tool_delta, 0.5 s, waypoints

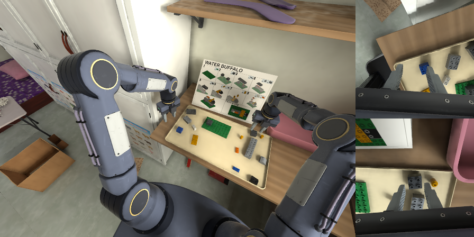R 445 631 433, 0 100 0, 93 0 -37, 38. L -46 569 470, 0 100 0, 79 0 61, 47. Base. Camera 1520, 0 78 63, 100 0 0

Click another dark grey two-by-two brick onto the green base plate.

R500501535 L500500500 B500500500
